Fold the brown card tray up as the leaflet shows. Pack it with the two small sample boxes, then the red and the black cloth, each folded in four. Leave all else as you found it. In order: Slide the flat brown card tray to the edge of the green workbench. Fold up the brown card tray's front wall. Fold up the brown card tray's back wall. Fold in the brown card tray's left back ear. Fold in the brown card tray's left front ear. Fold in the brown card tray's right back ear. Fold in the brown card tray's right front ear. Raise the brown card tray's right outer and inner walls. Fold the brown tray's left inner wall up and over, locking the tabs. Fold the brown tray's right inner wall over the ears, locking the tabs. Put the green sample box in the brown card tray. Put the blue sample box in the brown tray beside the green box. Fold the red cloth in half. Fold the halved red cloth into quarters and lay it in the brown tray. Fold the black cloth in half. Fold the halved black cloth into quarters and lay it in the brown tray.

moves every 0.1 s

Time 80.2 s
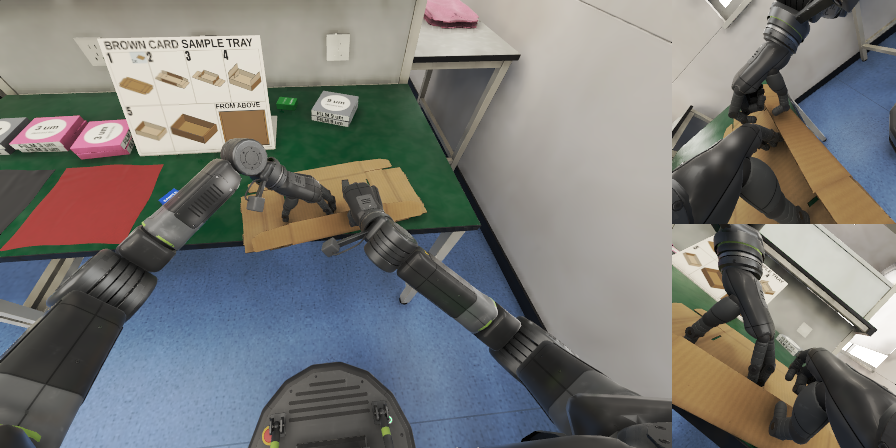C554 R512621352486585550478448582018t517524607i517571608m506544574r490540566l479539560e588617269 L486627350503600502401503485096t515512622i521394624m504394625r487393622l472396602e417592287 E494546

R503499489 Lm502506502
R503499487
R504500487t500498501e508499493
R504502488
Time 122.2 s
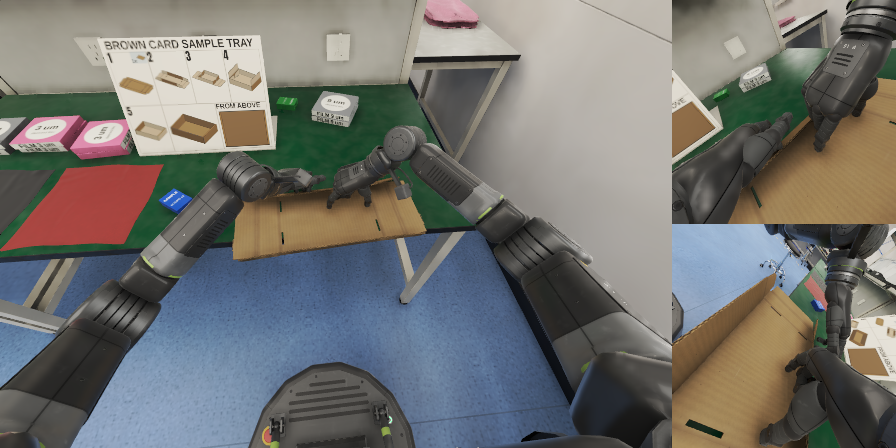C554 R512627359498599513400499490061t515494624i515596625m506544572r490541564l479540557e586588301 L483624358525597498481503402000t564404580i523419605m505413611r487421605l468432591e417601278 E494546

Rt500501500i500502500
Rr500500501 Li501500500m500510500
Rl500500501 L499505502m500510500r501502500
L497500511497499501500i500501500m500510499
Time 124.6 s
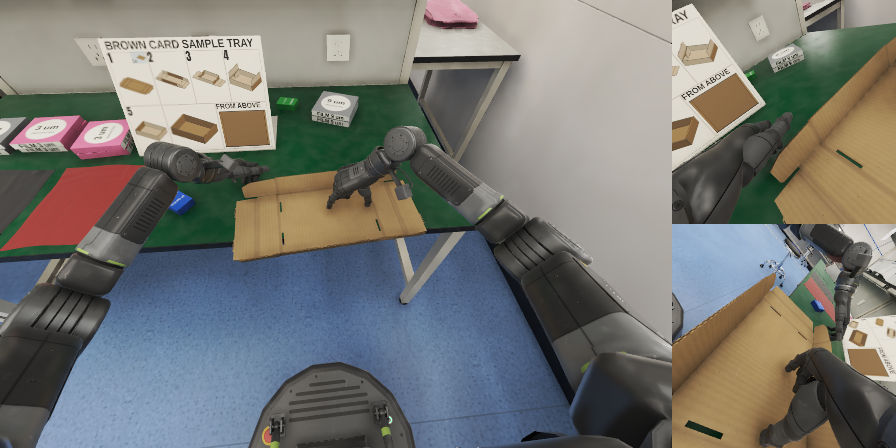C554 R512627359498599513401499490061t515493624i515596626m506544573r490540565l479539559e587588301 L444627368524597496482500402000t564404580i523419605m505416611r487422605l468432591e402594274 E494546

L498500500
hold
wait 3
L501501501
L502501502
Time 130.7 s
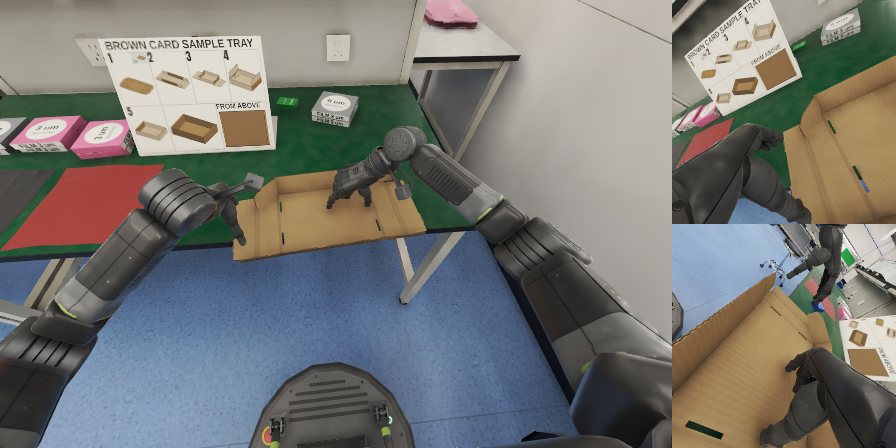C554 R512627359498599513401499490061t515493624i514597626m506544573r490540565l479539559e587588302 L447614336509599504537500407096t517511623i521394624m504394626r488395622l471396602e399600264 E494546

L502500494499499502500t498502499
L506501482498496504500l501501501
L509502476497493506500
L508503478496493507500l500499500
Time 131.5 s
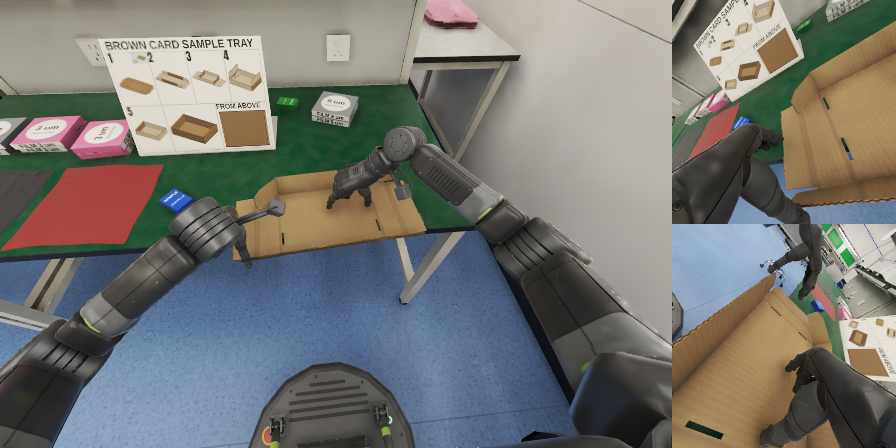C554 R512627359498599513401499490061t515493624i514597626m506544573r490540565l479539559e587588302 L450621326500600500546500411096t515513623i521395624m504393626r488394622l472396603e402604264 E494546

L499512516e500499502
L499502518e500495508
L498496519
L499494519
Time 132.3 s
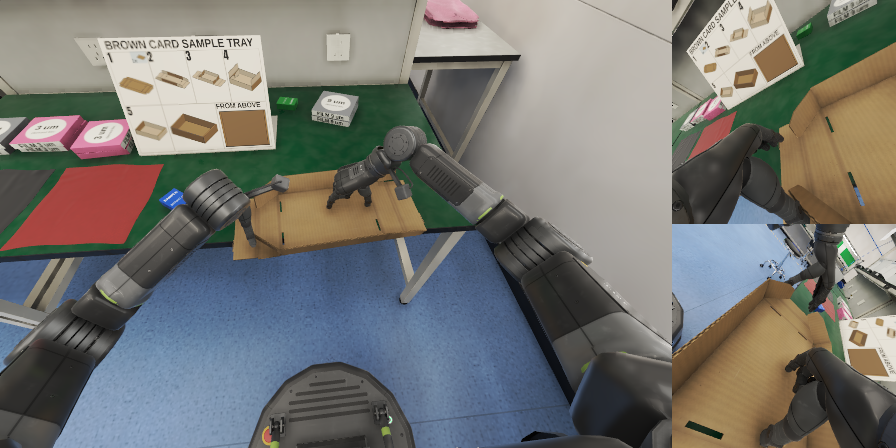C554 R512627359498599513401499490061t515493624i514597626m506544573r490540565l479539559e587588301 L451619339500600499546499411096t515512623i521395624m504393626r488394622l472396603e405601270 E494546

L509494517
L511495515
L513495514
L515496513
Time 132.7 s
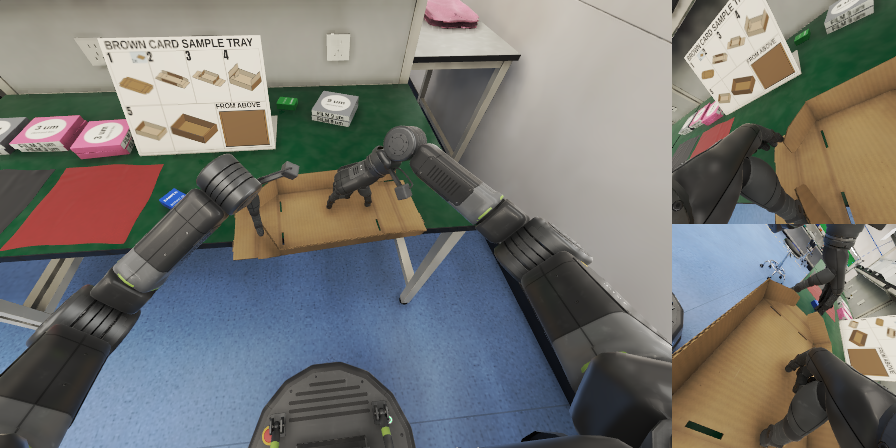C554 R512627359498599513401499490061t515493624i514597626m506544573r490540565l479539559e587588301 L455617344500600499546499411096t515512623i521395624m504393626r488394622l472396603e410600276 E494546

L516496512
L517497510t501500500
L518498508
L518499506
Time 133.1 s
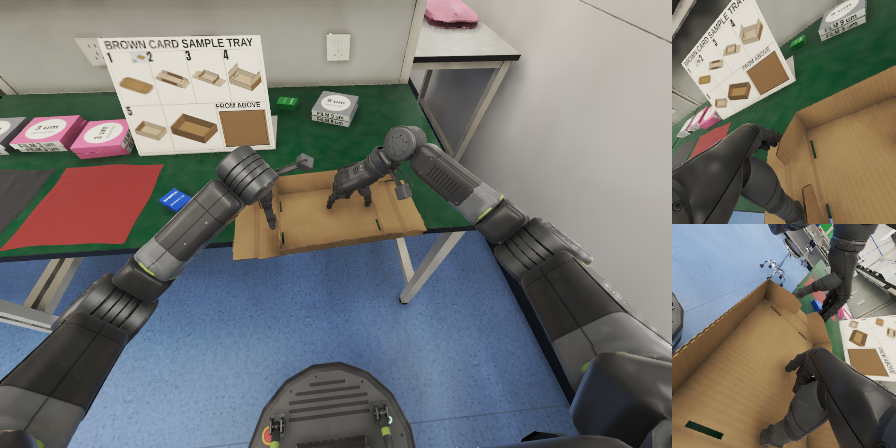C554 R512627359498599513401499490061t515493624i514597626m506544573r490540565l479539559e587588301 L461616348500600499546500411096t515511623i521395624m504393626r488394622l472396603e416599280 E494546

L518500504
L518501503
L515501502
hold
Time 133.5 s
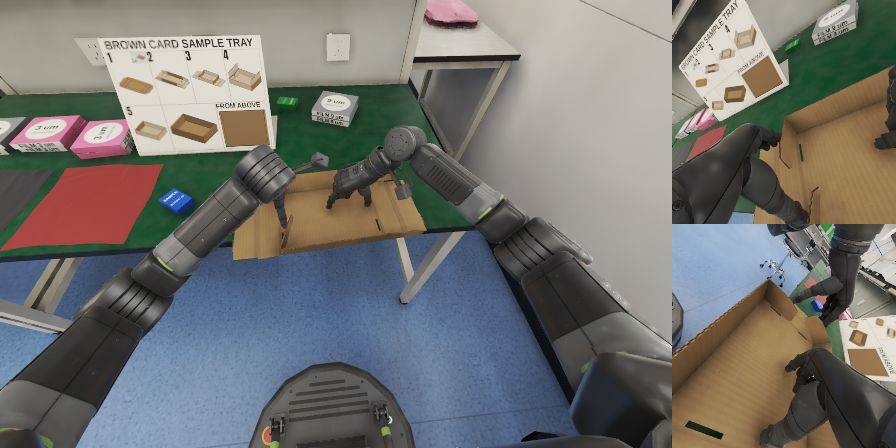C554 R512627359498599513401499490061t515494624i514597626m506544573r490540565l479539559e586588301 L467616349500600499546500411096t515511623i521394624m504393626r488394622l472396603e422599283 E494546

Lt501501499
Li501499500
Lt501501499
Lt502500500
Lt502498501
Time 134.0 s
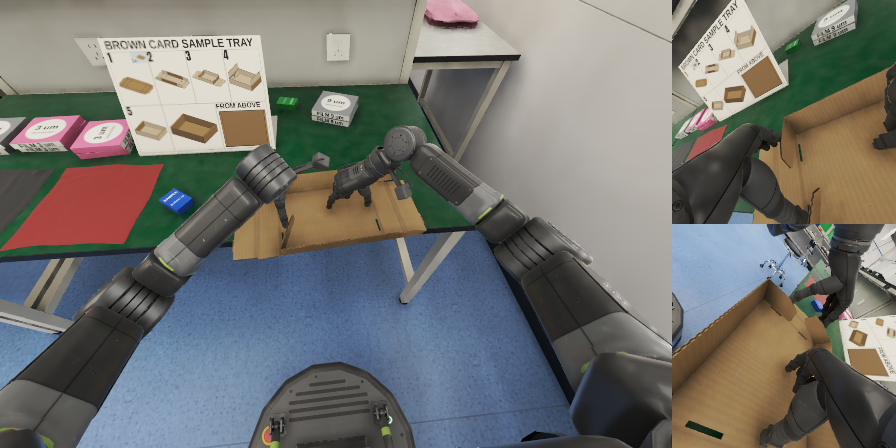C554 R512627359498599513401499490061t515494624i514597626m506544573r490540565l479539559e587588301 L468616349500600500546500411096t515512622i521394624m504393626r488394622l472396603e422599283 E494546

Lt502497501
Lt501497501
hold
Lt500499500
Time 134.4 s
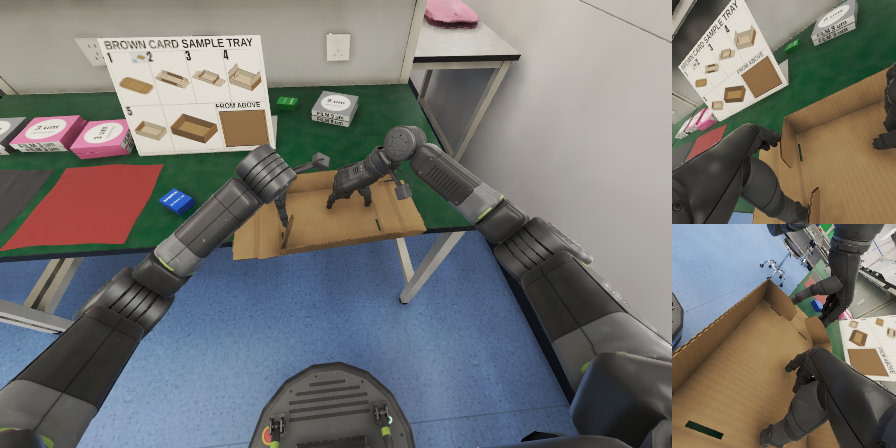C554 R512627359498599513401499490061t515494624i514597626m506544573r490540565l479539559e587588301 L468616349500600499546500411096t516509624i521394624m504393626r488394622l472396603e422599283 E494546

Li500499500
hold
hold
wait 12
Lt500500499
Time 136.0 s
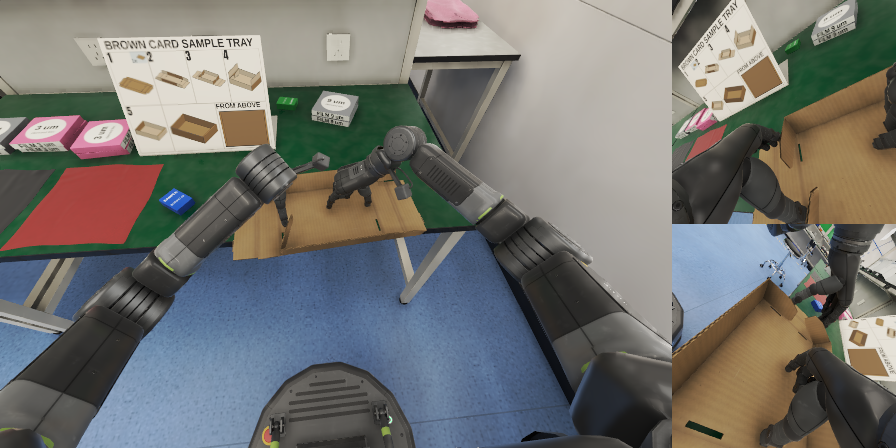C554 R512627359498599513401499490061t515494624i514597626m506544573r490540565l479539559e587588301 L468616349500600499546500411096t516508623i521394624m504393626r488394622l472396603e422599283 E494546

hold
Lt500499500
hold
Lt500500501
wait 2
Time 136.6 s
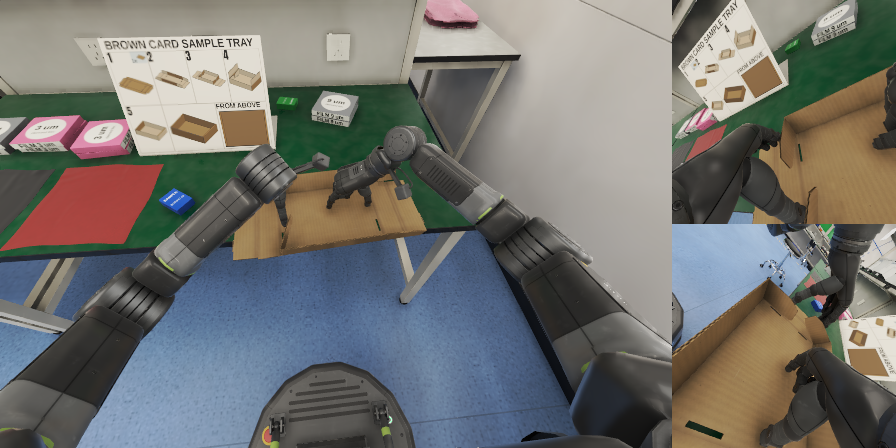C554 R512627359498599513401499490061t515494624i514597626m506544573r490540565l479539559e587588301 L468616349500600499546500411096t515507624i521394624m504393626r488394622l472396603e422599283 E494546

Lt501500500
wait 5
Lt501500500
hold
hold
hold
hold
Lt501501500
hold
hold
Lt501500500
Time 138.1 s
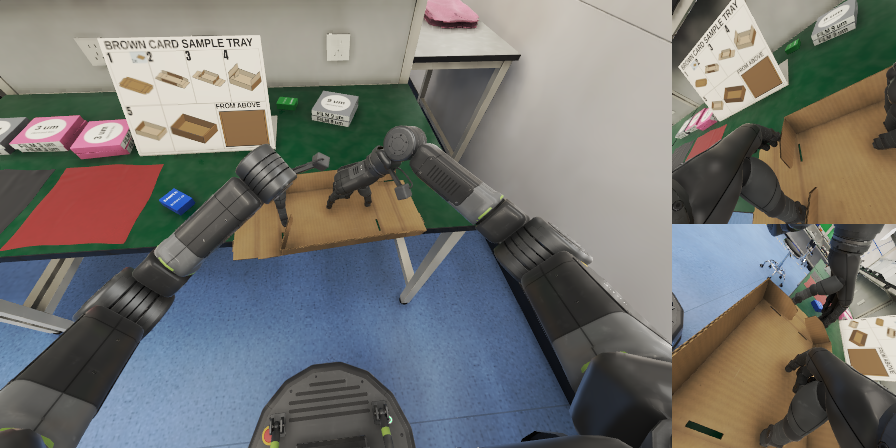C554 R512627359498599513401499490061t515494624i514597626m506544573r490540565l479539559e587588301 L468616349500600499546500411096t516507624i521394624m504393626r488394622l472396603e422599283 E494546

R504512500 L500498500500501500500
R504506500499502500500 L497493499500504500500
R505497500499504500500 L493486499500508500500t500502499i500501500e486492500
R505484500499506501500 L490478498500512500500t499505499e481488500
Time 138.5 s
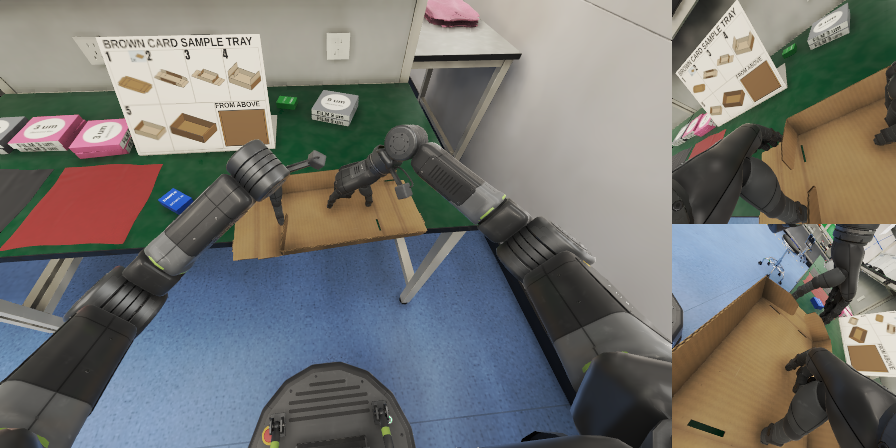C554 R513626358499599512400500493061t515495624i515599625m506544574r490540565l479539559e587587300 L466613348500600499540499408096t516508623i521395624m504393626r488394622l472396603e420598282 E494546

R504474499500508502500 L489475496501515500500
R504474499500510501500t500499500i500501500m500500501r500500501l500500501 L492480495501517500500
R506482500499512501500 L496489496500517500500t500501500
R506490502498509501500 L499496498500513499500
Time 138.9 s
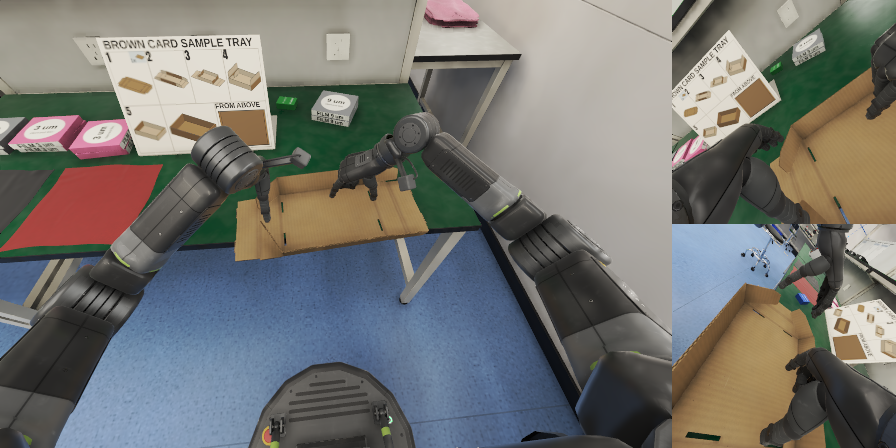C554 R515618359499599511400498507062t515494624i515600625m506544574r490540566l478539560e591585300 L463607347500600500519500402096t515512623i521395624m504393626r488394622l472396603e412595281 E494546

R504496501499505500500 L500499499
R501499500
R499499499500500500500
hold
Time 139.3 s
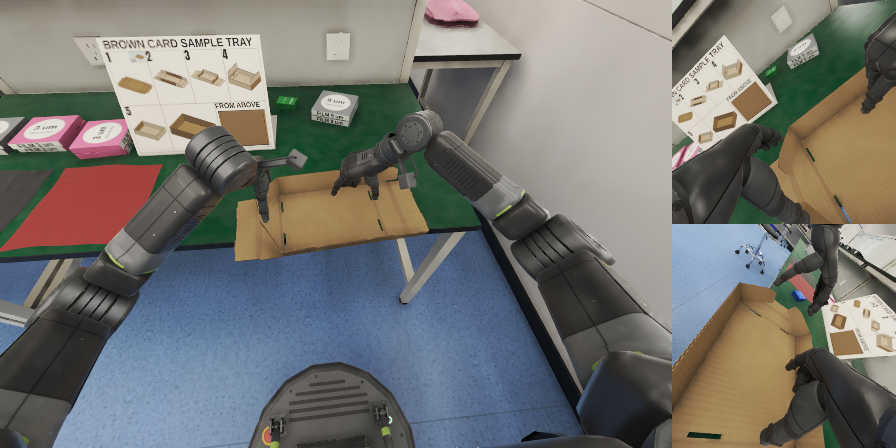C554 R515617359499599510400498510062t515494624i515600625m506544574r490540566l478539560e592585300 L463607347500600500515500401096t515512623i521395624m504393626r488394622l472396603e411594280 E494546

R500500499
hold
R500499499 L500499499
hold
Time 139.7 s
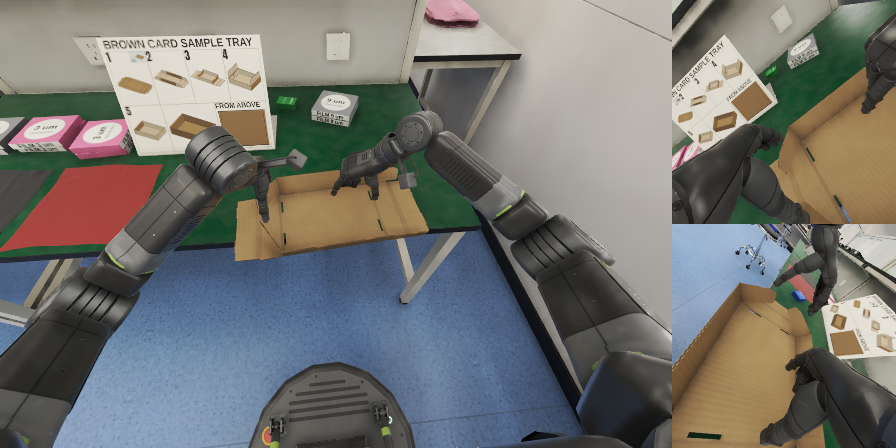C554 R516617359499599510400498509062t515494624i515600625m506544574r490540566l478539560e592585300 L463607347500600500515500401096t515512623i521395624m504393626r488394622l472396603e411595280 E494546

hold
hold
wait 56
R503497501500503500500 L502499499500503500500
R507494503499506500500 L505498499500507500500
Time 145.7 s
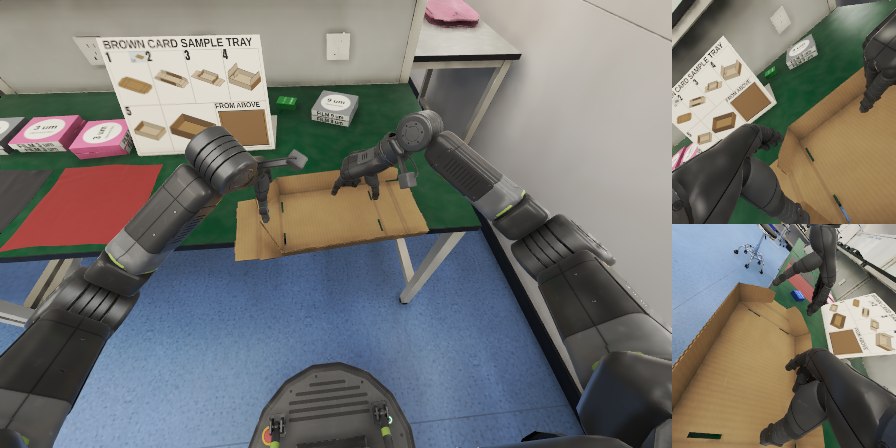C554 R516617359499600510401498512062t515494624i515600625m506544574r490540566l478539560e592585300 L464607347500600500513500401096t515512623i521395624m504393626r488394622l472396603e411595280 E494546

R512492506498510500500 L508498500500511500500
R514490507498513501500 L510498500500514500500
R516490508498514501500 L510499500500516500500
R516491508498515501500 L510499499500516500500
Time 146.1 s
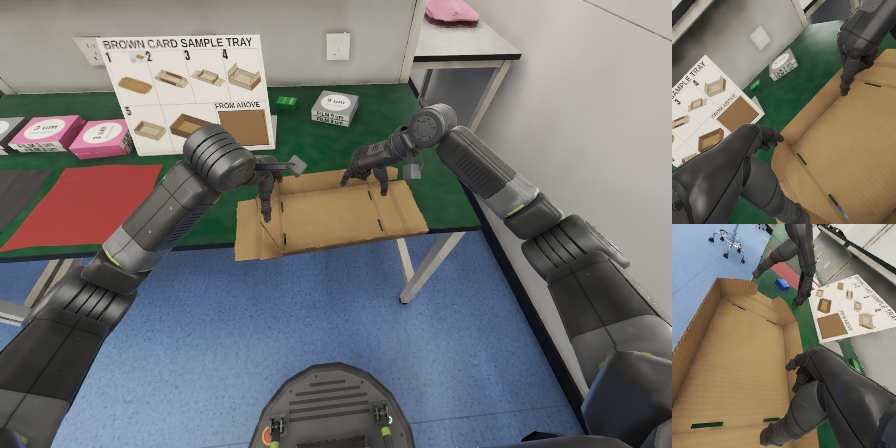C554 R522614363500600507404498528062t515494624i515600625m506544574r490540566l478539560e595583299 L468606347500600500494500400096t515512623i521395624m504393626r488394622l472396603e410594280 E494546

R515491509498515500500 L511499500501516500500
R515492509497515500500 L511499500501516500500
R514492508497514501500 L511499500500516500500
R514494508498514501500 L510498500500516499500
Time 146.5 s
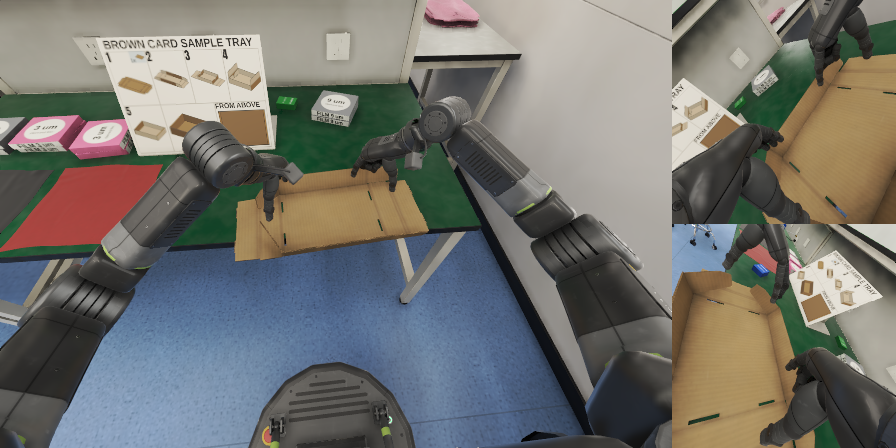C554 R528611366500600503412498547062t515494624i515600625m506544574r490540566l478539560e598582298 L472606347500600500472500404096t515512623i521395624m504393626r488394622l472396603e410593280 E494546

R513495508498515500500 L510498500500516499500
R513497508498515500500 L510498500500516500500
R512497508498515500500 L510499499500516500500
R512498508499515500500 L510499500500516500500
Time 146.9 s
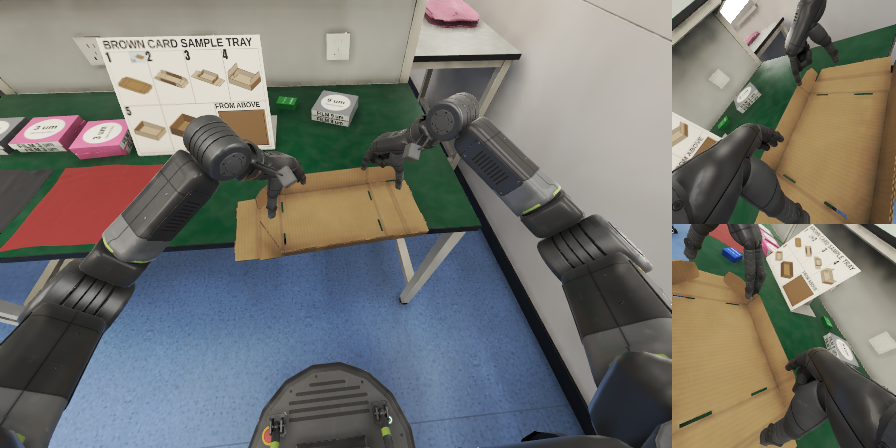C554 R533610370500600500423500564062t515494624i515600625m506544574r490540566l478539560e599581297 L476606347500600500452500412096t515512623i521395624m504393626r488394622l472396603e410592281 E494546

R511499507500515500500 L509499500500516499500
R512499508500515500500 L509499500501516499500
R512500508500514500500 L509501500501516499500
R512500509500514500500 L509503500501516500500
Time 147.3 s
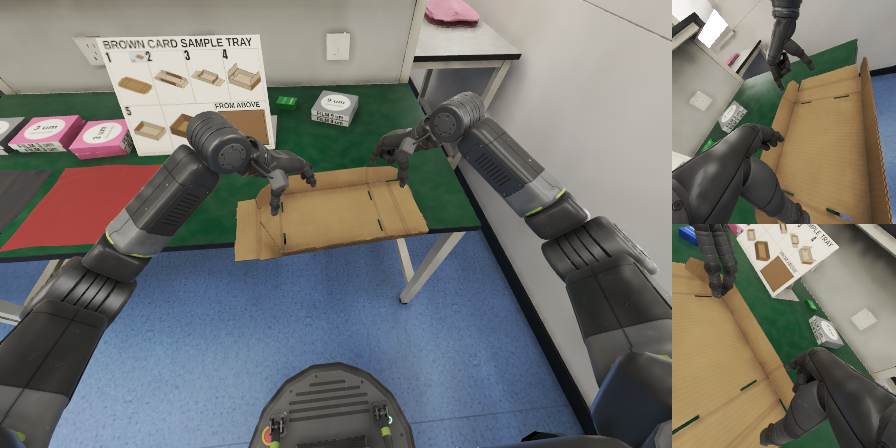C554 R537610373500600500437500578062t515494624i515600625m506544574r490540566l478539560e601581296 L480607348500600500434501425096t515512623i521395624m504393626r488394622l472396603e411591283 E494546

R512500508500515500500 L509505500500516500500
R512500509500515500500 L509506500500516499500
R510501508501515500500 L509508500500516499500
R509501508501515499500 L508510500501516499500
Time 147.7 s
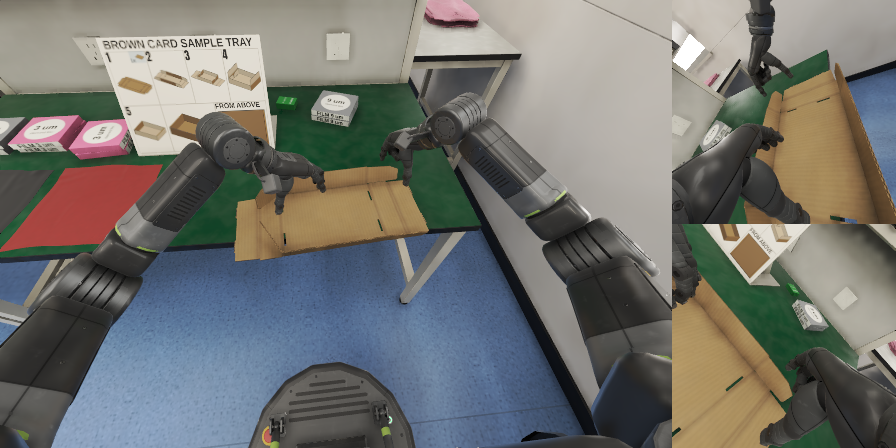C554 R542611377499600500455500589062t515494624i515600625m506544574r490540566l478539560e601581296 L484610348501600500419501441096t515512623i521395624m504393626r488394622l472396603e413591284 E494546

R507502507500515499500 L508512500501516499500
R506502506500515500500 L508512500500516499500
R505503505500515500500 L508513500500516499500
R504504504500514500500e497500502 L507514500500516500500
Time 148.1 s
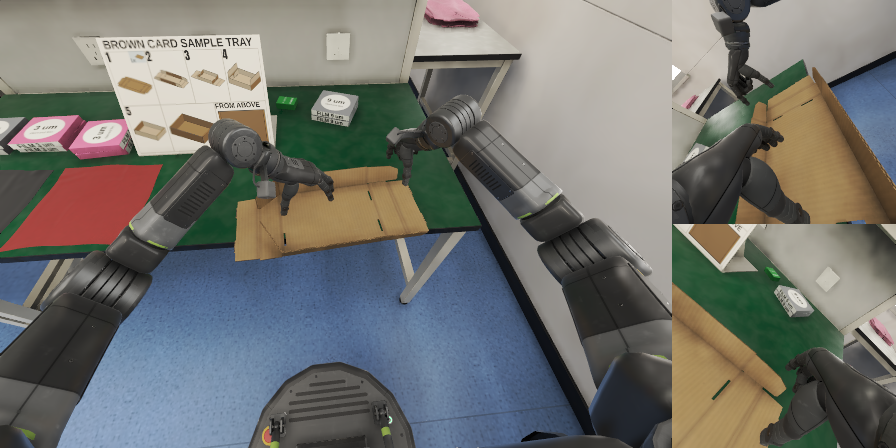C554 R545613379500600500474500596062t515494624i515600625m506544574r490540566l478539560e600582296 L487615349502600500408502460096t515512623i521395624m504393626r488394622l472396603e416591285 E494546

R501510503500510500500 L507515499501516500500
R499516502501506500500 L508515500501515499500
R497520500500503499500 L506513500500513499500
R497519499 L504509500500509499500
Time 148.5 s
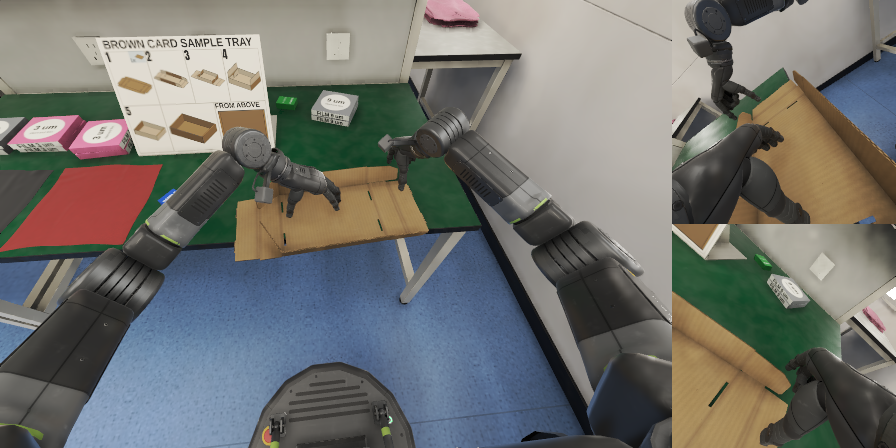C554 R544619380500600500482500598062t515494624i515600625m506544574r490540566l478539560e598584296 L490621349502600500402502479096t515512623i521395624m504393626r488394622l472396603e420592286 E494546

R498512499 L502504499500505500500
hold
hold
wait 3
L498498499
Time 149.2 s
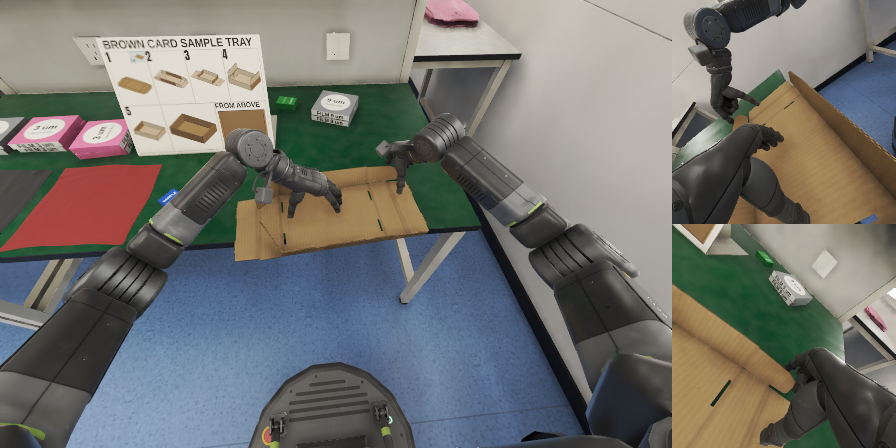C554 R544622380500600500482500598062t515494624i515600625m506544574r490540566l478539560e598585295 L490622349502600500402502481096t515512623i521395624m504393626r488394622l472396603e421592287 E494546

hold
L498498498
hold
hold
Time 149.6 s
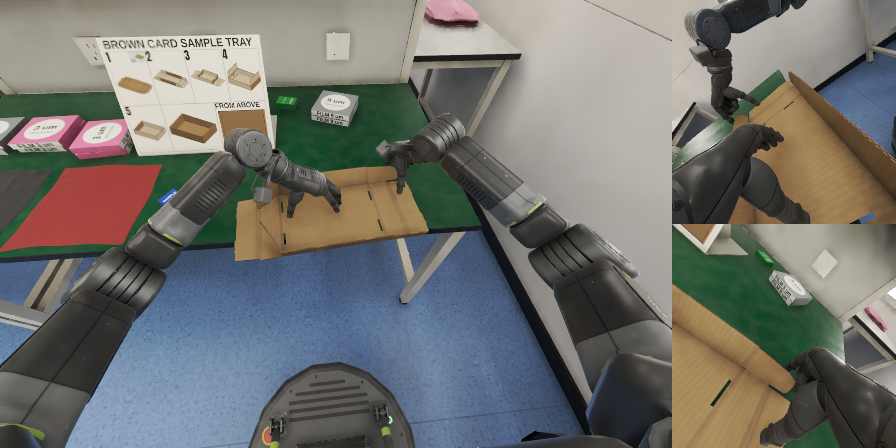C554 R544622380500600500482500598062t515494624i515600625m506544574r490540566l478539560e598585295 L490622349502600500402502481096t515512623i521395624m504393626r488394622l472396603e420592287 E494546

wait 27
R500498496
R500498493
R500499491
R500499491
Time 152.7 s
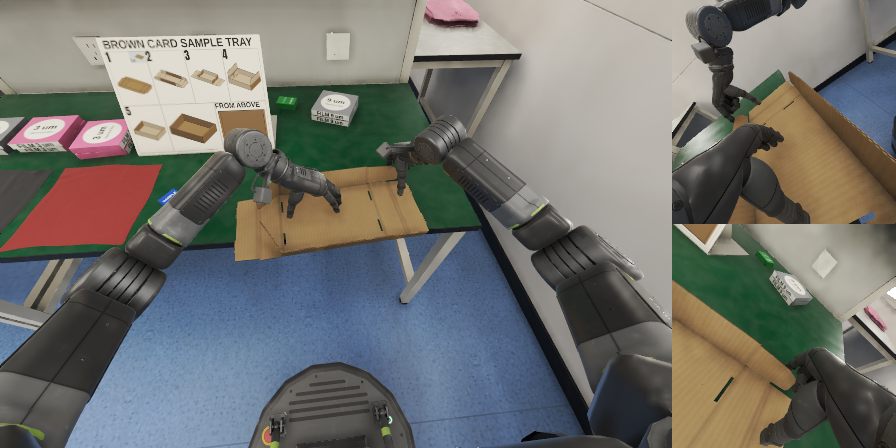C554 R544622379500600500482500598062t515494624i515600625m506544574r490540566l478539560e599586295 L490622349502600500402502481096t515512623i521395624m504393626r488394622l472396603e420592287 E494546

R501499492
R501498492
R501498492501500501500
R500498492
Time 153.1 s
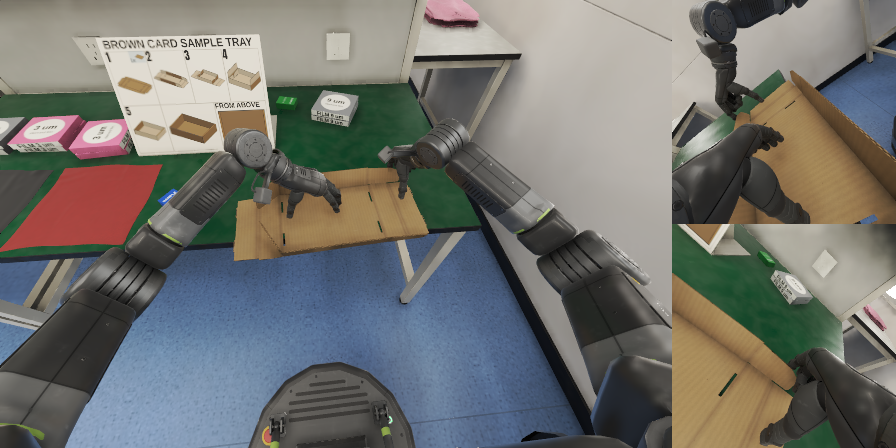C554 R545621376500600500482500598062t515494624i515600625m506544574r490540566l478539560e601586293 L490622349502600500402502481096t515512623i521395624m504393626r488394622l472396603e420592287 E494546

R500499494
hold
hold
hold
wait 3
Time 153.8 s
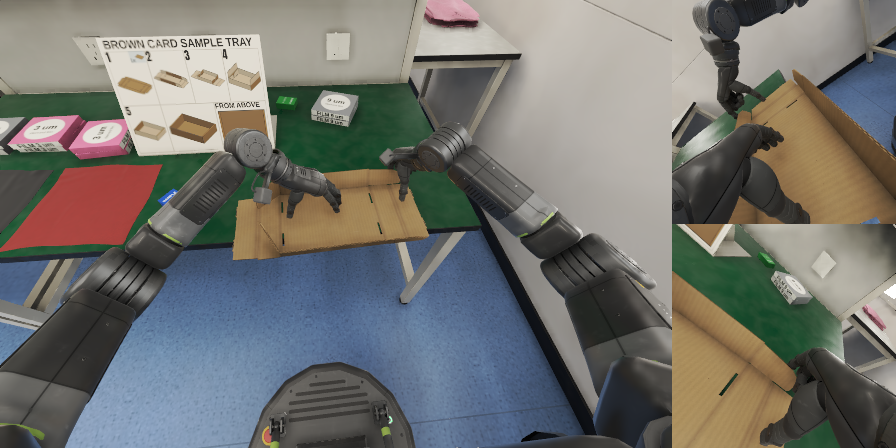C554 R545622374499600501482499598062t515494624i515600625m506544574r490540566l478539560e602586292 L490622349502600500402502481096t515512623i521395624m504393626r488394622l472396603e420592287 E494546

L500503499
L500509499
L500515499
L499516499
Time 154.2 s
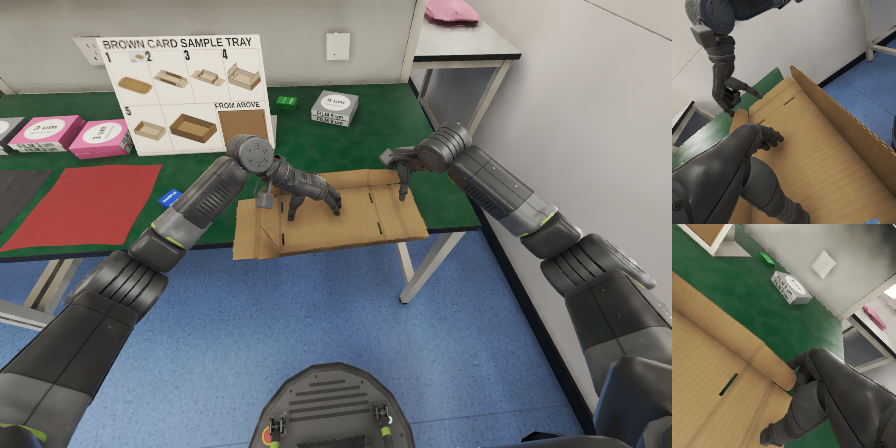C554 R545622374499600501482499598062t515494624i515600625m506544574r490540566l478539560e602586292 L490626349502600500402502481096t515512623i521395624m504393626r488394622l472396603e421593286 E494546

L500515499
L500513499
L499514499
L499512499
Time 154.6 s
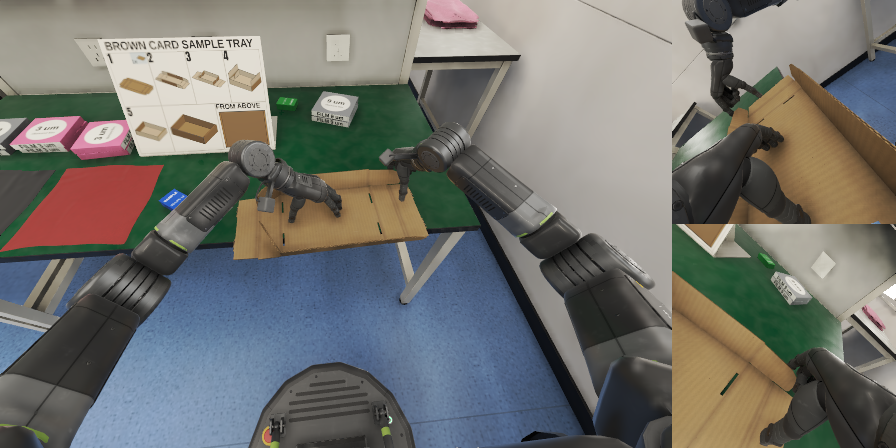C554 R545622375499600501482499598062t515494624i515600625m506544574r490540566l478539560e602587293 L490628350504600502402504481096t516514622i521395624m505395625r488394622l472396603e421595286 E494546

L498511499m499498500
Lt499497501
L498510498t499496501
L498509498m498497501
Lt499495501
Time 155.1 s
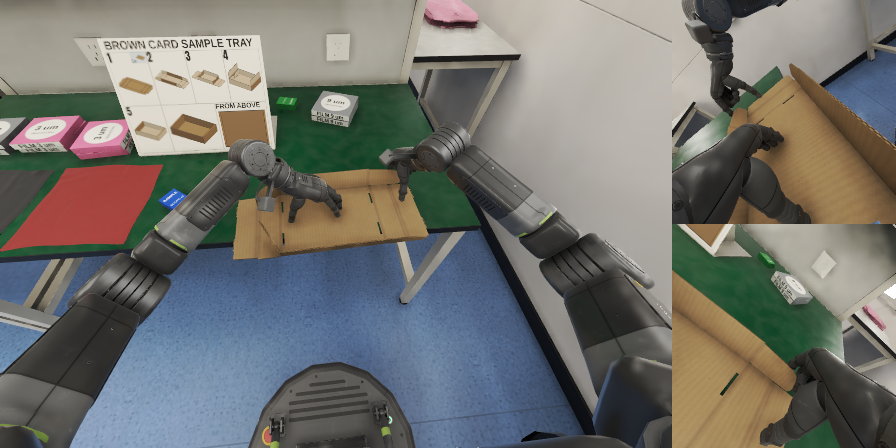C554 R545622375499600501482499598062t515494624i515600625m506544574r490540566l478539560e602587293 L490627350503600501402504481096t515514622i521395624m505395625r488394622l472396603e421594286 E494546

Lm498497501
Lt499495501m498497501
Lt499495501m498497501
Lt499495501
hold
L500509499
Lm497498500
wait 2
Lt498496500
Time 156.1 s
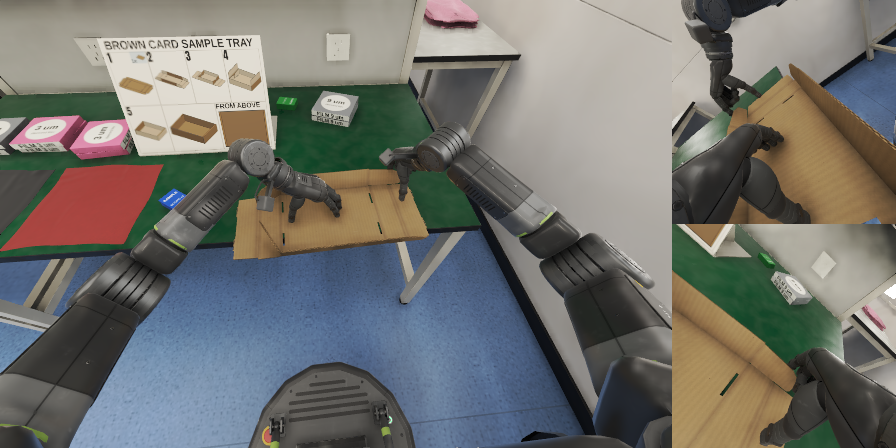C554 R545622375499600501482499598062t515494624i515600625m506544574r490540566l478539560e602586293 L490627350503600501402503482096t516512623i521395624m504393625r488394622l472396603e421594286 E494546

R500499500
hold
Lt498495501m498499501
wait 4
Lm498499501
Lt497495501
hold
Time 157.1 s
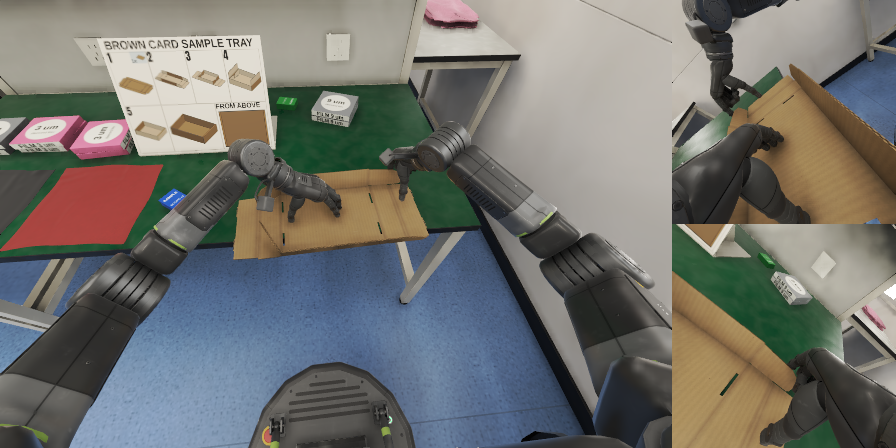C554 R545621375499600501482499598062t515494624i515600625m506544574r490540566l478539560e602586293 L490627350503600501402504481096t515513622i521395624m504393625r488394622l472396603e421594286 E494546

hold
hold
Lm498499500
hold
hold
hold
hold
Lt497495501
hold
hold
hold
Lm498500501
hold
Lt497494501
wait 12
Lm498501500
hold
Lt497495501
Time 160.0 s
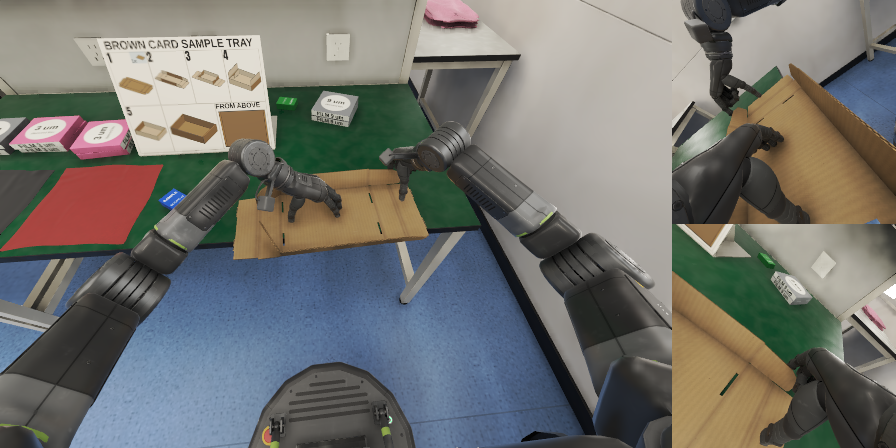C554 R545621375499600501482499598062t515494624i515600625m506544574r490540566l478539560e602586293 L490627350503600501402503481096t515513622i521395624m504393625r488394622l472396603e421594286 E494546

Lm498501501
hold
R500499498
R502500492499503499500
R504500486499506499500
R503497483499506499500i500499500 Lt498494501m499501502
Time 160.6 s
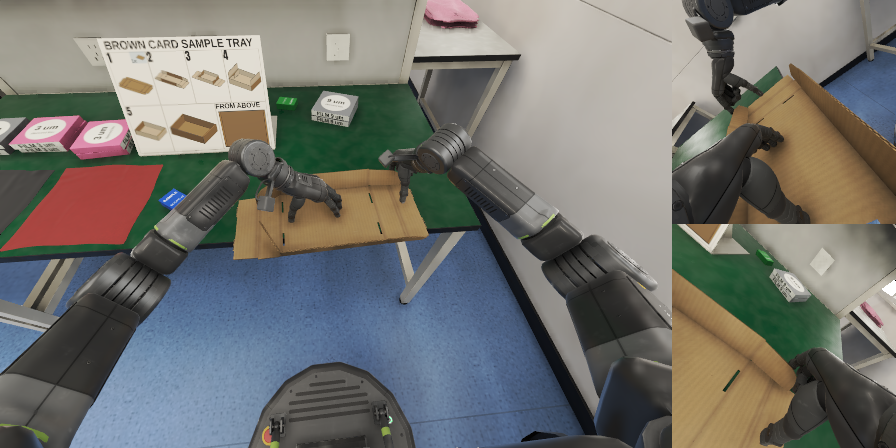C554 R546621372500600500485500599063t515494624i515600625m506544574r490540566l478539560e603587292 L490627350503600501402503481096t515513622i521395624m504394625r488394622l472396603e421594286 E494546

R500495483500504500500
R497493482500503500500
R494493482500503500500
R492493482499503500500 Lm498501501
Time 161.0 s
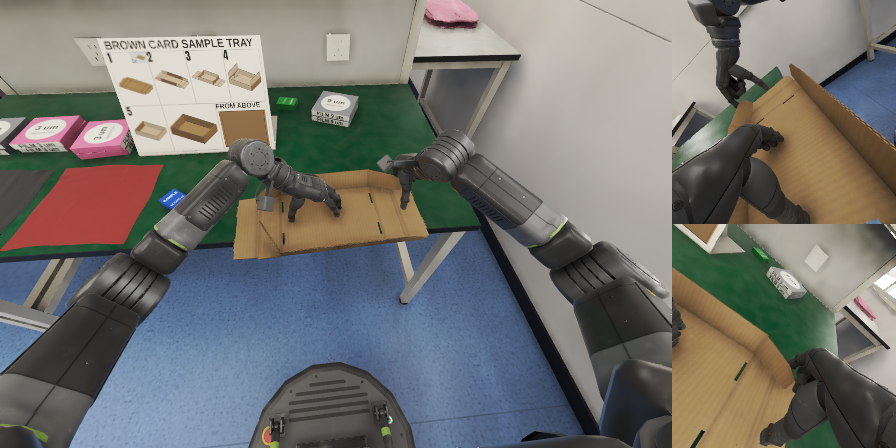C554 R545619366500600500490500600062t515494624i515600625m506544574r490540566l478539560e605587289 L490627350503600501402503481096t515512622i521395624m504393626r488394622l472396603e421594286 E494546

R490494483499503500500
R488495484500503500500
R487495485500503500500i500499501
R486496486
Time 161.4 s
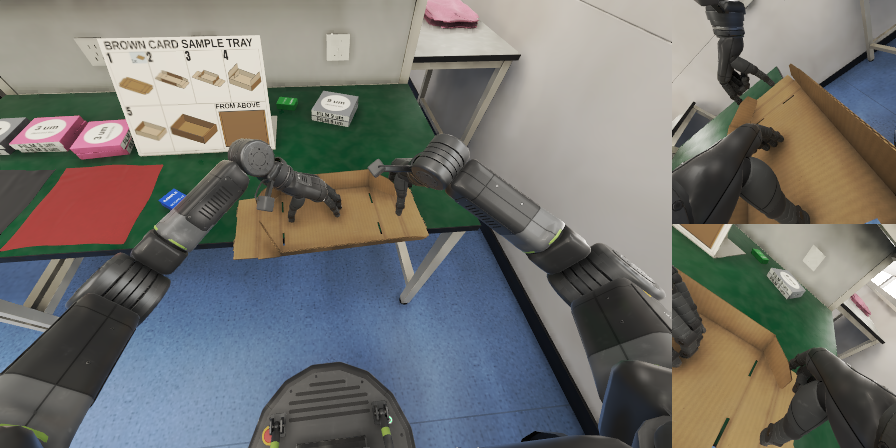C554 R541617359500600500495500600063t515494624i515600625m506544574r490540566l478539560e605588289 L490627350503600501402504481096t515512622i521395624m504393626r488394622l472396603e421594286 E494546

R485496488i501498501
R483497490e492500506 Lm498501500
R482497492i501498500
R481498494
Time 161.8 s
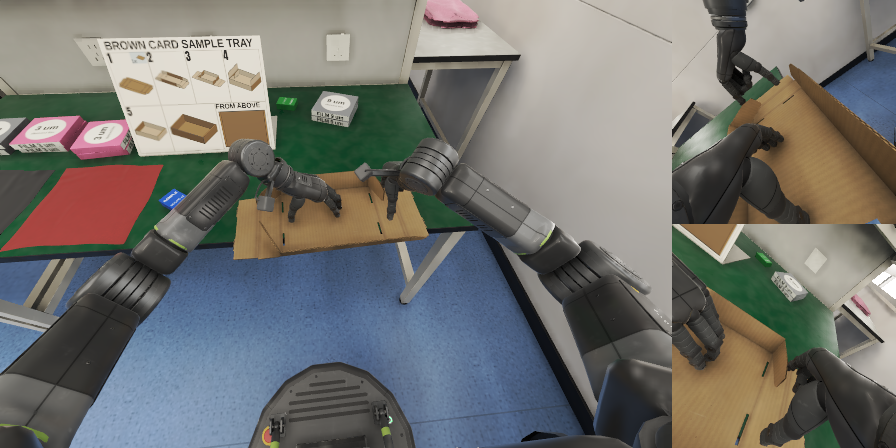C554 R535616355500600500495500600061t515494624i515598626m506544574r490540566l478539560e602589291 L490627350503600501402503481096t515512622i521395624m504394625r488394622l472396603e421594286 E494546

R481499495 Lt498494501
R481499498
R482500499i500501500
R483501501
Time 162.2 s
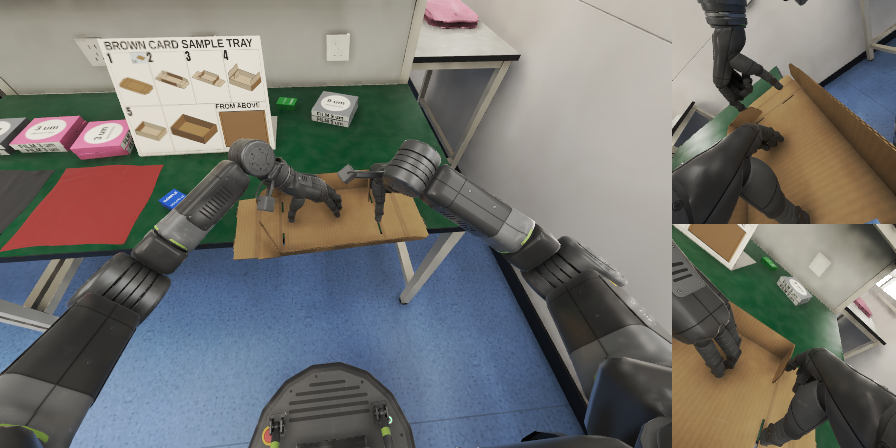C554 R527616354500600500495500600062t515494624i515598626m506544574r490540566l478539560e596591294 L490627350503600501402503481096t515512622i521395624m504393625r488394622l472396603e421594286 E494546

R486501501i500501500
R492500501
hold
Lm499502501
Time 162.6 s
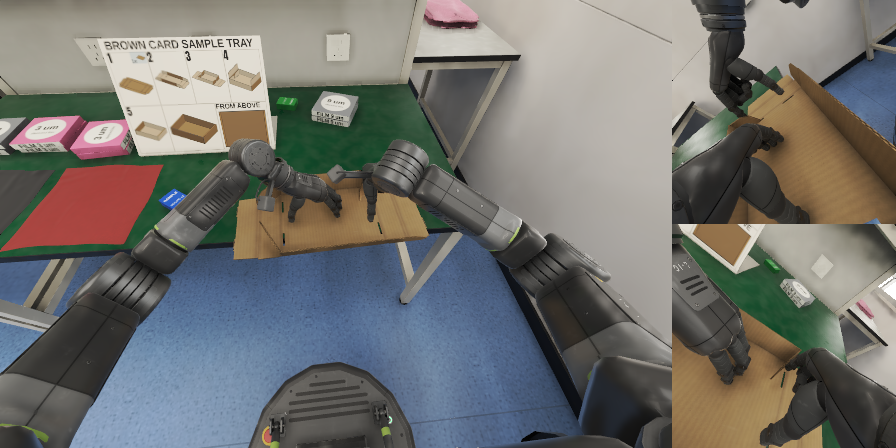C554 R524616354500600500495500600062t515494624i515599626m506544574r490540566l478539560e593591296 L490627350503600501402503481096t515512622i521395624m504393625r488394622l472396603e421594287 E494546

Lt499495501
hold
Lm499502502
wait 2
R500500500
R500501501 Lm498502501
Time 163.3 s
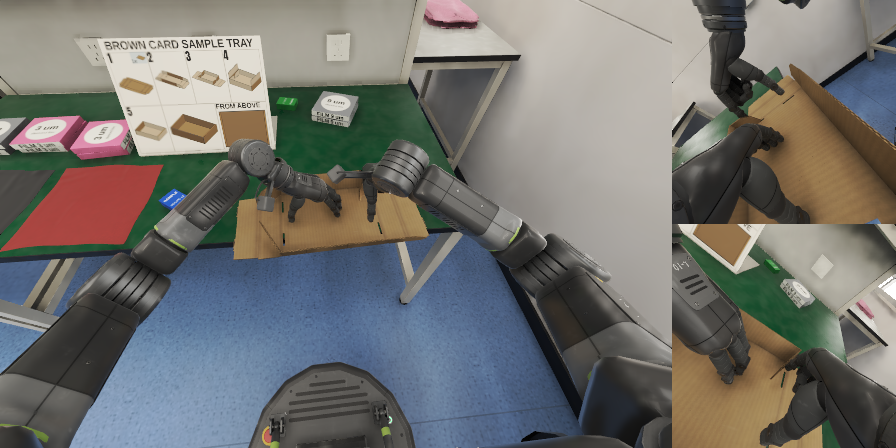C554 R524616354500600500495500600062t515494624i515599626m506544574r490540566l478539560e593591296 L490627350503600501402504481096t515512622i521395624m504394626r488394622l472396603e421594286 E494546

hold
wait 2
Ri500501499
hold
hold
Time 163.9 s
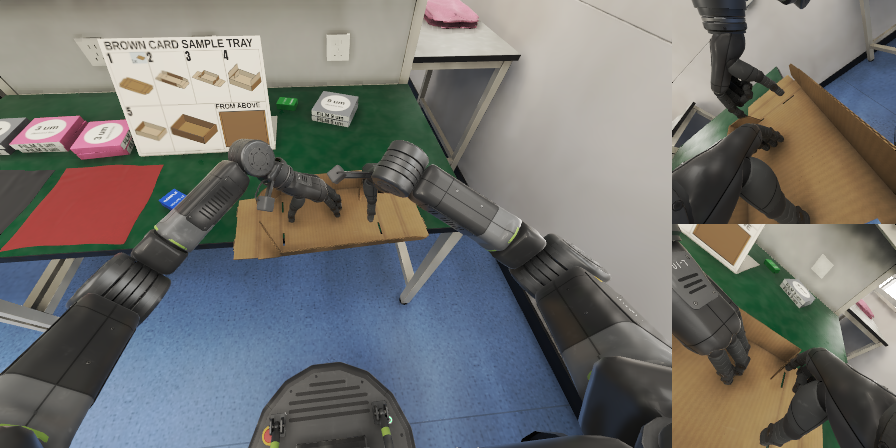C554 R524617354500600500495500600062t515494624i515599625m506544574r490540566l478539560e593591296 L490627350503600501402504482096t515512622i521395624m504394626r488394622l472396603e421594286 E494546

hold
hold
Ri500500501 Lm498501500
hold
hold
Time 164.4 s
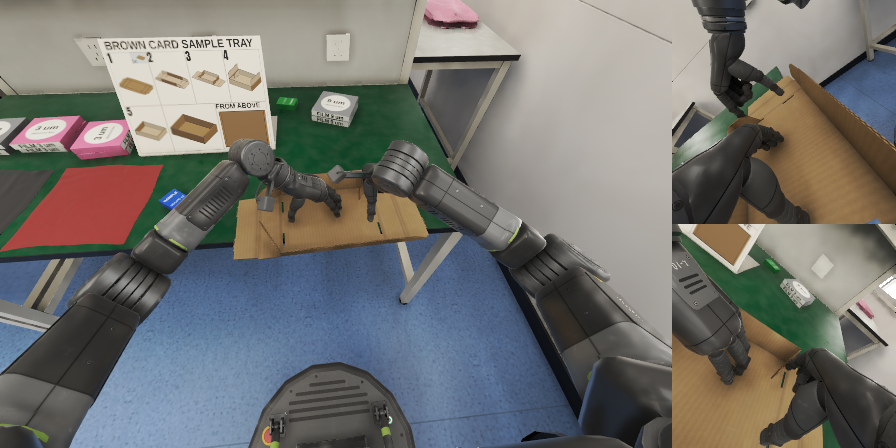C554 R524617354500600500495500600063t515494624i515600625m506544574r490540566l478539560e593591296 L490627350503600501402503482096t515512622i521395624m504394625r488394622l472396603e421594286 E494546

Ri500499500
Ri500499500
R503499500
R515499502
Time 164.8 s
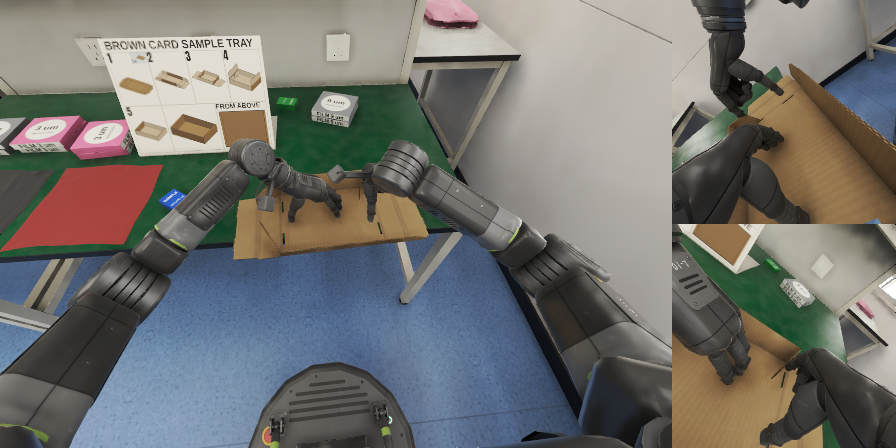C554 R524616354500600500495500600062t515494624i515599626m506544574r490540566l478539560e593591295 L490627350503600501402503482096t515512622i521395624m504393625r488394622l472396603e421594286 E494546

R527498504500501500500
R534498503500502500500 Lm499502501
R533498501500503500500
R531498499e524492488
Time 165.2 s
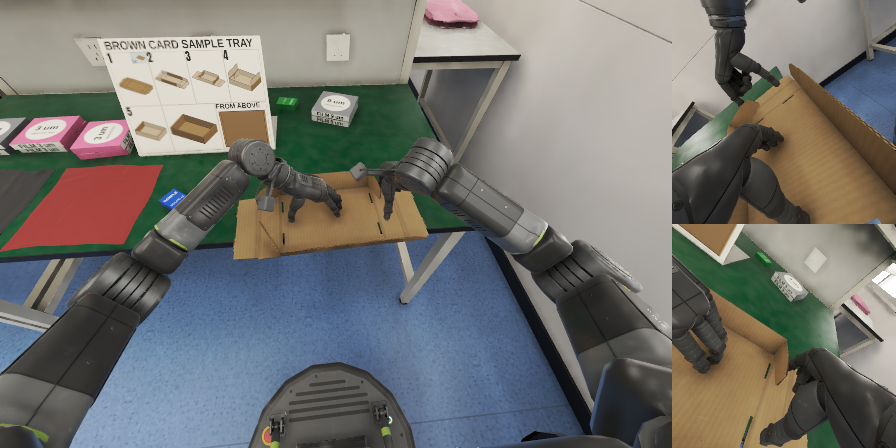C554 R536616355500600500498500600062t515494624i515599626m506544574r490540566l478539560e601590291 L490627350503600501402503482096t515512622i521395624m504393625r488394622l472396603e421594286 E494546

R528498497500503500500e522491488
R527497493500504500500
R526496488500506500500 Lm498502502
R526496482500507499500
